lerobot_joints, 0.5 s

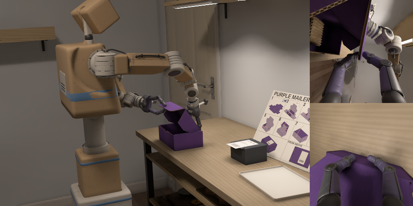R joints 88 -1 -122 58 -34 11 -116, 521 -8 916, 23 38 -90, 13 -92 -36, 30, tips 0 -23 146, 0 23 147. L joints 59 40 -121 117 42 -9 -126, 366 18 1035, 51 -86 -8, 15 0 99, 2, tips 0 10 146, 0 -9 147. Torso joints 587. Base. Camera -337 -1892 1458, 32 93 -19, 94 -34 -6
{"right_j1.pos": 88.5, "right_j2.pos": -0.7, "right_j3.pos": -122.0, "right_j4.pos": 58.5, "right_j5.pos": -34.2, "right_j6.pos": 10.9, "right_j7.pos": -115.5, "right_grip.pos": 23, "right_thumb_x.pos": 0.0, "right_thumb_y.pos": -23.1, "right_thumb_z.pos": 146.0, "right_index_x.pos": 0.0, "right_index_y.pos": 23.0, "right_index_z.pos": 146.7, "left_j1.pos": 58.8, "left_j2.pos": 40.2, "left_j3.pos": -120.5, "left_j4.pos": 117.1, "left_j5.pos": 42.0, "left_j6.pos": -9.3, "left_j7.pos": -126.3, "left_grip.pos": 2, "left_thumb_x.pos": 0.0, "left_thumb_y.pos": 10.1, "left_thumb_z.pos": 146.0, "left_index_x.pos": 0.0, "left_index_y.pos": -8.6, "left_index_z.pos": 146.9, "t1.pos": 586.9, "forward.pos": 0.0, "left.pos": 0.0, "turn_left.pos": 0.0}

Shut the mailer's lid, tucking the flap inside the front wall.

{"right_j1.pos": 88.5, "right_j2.pos": -0.7, "right_j3.pos": -122.0, "right_j4.pos": 58.4, "right_j5.pos": -34.1, "right_j6.pos": 10.9, "right_j7.pos": -115.6, "right_grip.pos": 23, "right_thumb_x.pos": 0.0, "right_thumb_y.pos": -23.5, "right_thumb_z.pos": 146.4, "right_index_x.pos": 0.0, "right_index_y.pos": 23.1, "right_index_z.pos": 146.6, "left_j1.pos": 76.1, "left_j2.pos": 44.6, "left_j3.pos": -120.1, "left_j4.pos": 130.6, "left_j5.pos": 20.4, "left_j6.pos": -23.1, "left_j7.pos": -90.6, "left_grip.pos": 35, "left_thumb_x.pos": 0.0, "left_thumb_y.pos": 30.8, "left_thumb_z.pos": 145.5, "left_index_x.pos": 0.0, "left_index_y.pos": -30.6, "left_index_z.pos": 146.6, "t1.pos": 587.2, "forward.pos": 0.0, "left.pos": 0.0, "turn_left.pos": 0.0}
